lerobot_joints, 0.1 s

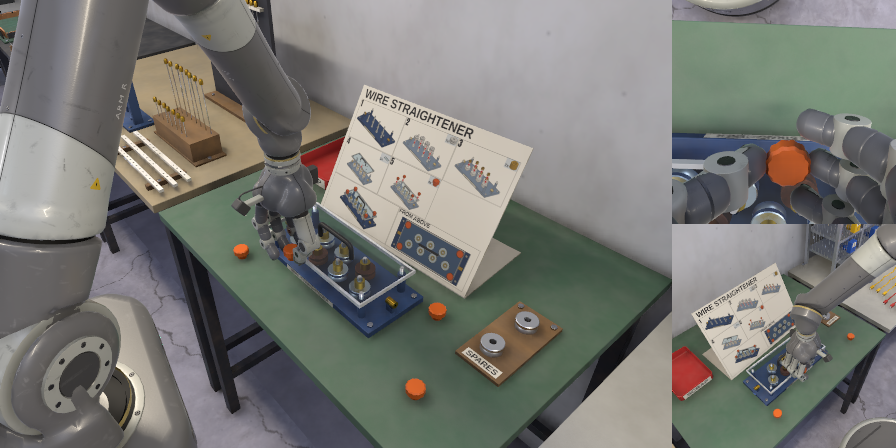R joints -34 28 5 116 -15 42 -69, 437 296 104, 0 0 -100, -16 99 0, 27, tips 0 -23 175, 30 17 176, 0 27 179, -30 17 176. Torso joints 767. Base. Camera 161 -420 725, 37 71 -60, 88 -48 -4
{"j1.pos": -33.6, "j2.pos": 28.1, "j3.pos": 5.2, "j4.pos": 116.1, "j5.pos": -14.7, "j6.pos": 41.7, "j7.pos": -68.6, "grip.pos": 18, "thumb_x.pos": 0.0, "thumb_y.pos": -23.5, "thumb_z.pos": 175.1, "index_x.pos": 30.3, "index_y.pos": 17.0, "index_z.pos": 176.0, "middle_x.pos": 0.0, "middle_y.pos": 26.6, "middle_z.pos": 178.6, "ring_x.pos": -30.3, "ring_y.pos": 16.7, "ring_z.pos": 176.0, "t1.pos": 767.3, "forward.pos": 0.0, "left.pos": 0.0, "turn_left.pos": 0.0}

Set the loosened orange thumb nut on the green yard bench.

{"j1.pos": -36.2, "j2.pos": 25.9, "j3.pos": -1.0, "j4.pos": 120.3, "j5.pos": -9.1, "j6.pos": 39.1, "j7.pos": -47.7, "grip.pos": 8, "thumb_x.pos": 0.0, "thumb_y.pos": -15.6, "thumb_z.pos": 172.8, "index_x.pos": 30.3, "index_y.pos": 17.8, "index_z.pos": 176.0, "middle_x.pos": 0.0, "middle_y.pos": 14.4, "middle_z.pos": 174.6, "ring_x.pos": -30.3, "ring_y.pos": 16.4, "ring_z.pos": 175.9, "t1.pos": 767.4, "forward.pos": 0.0, "left.pos": 0.1, "turn_left.pos": 0.0}
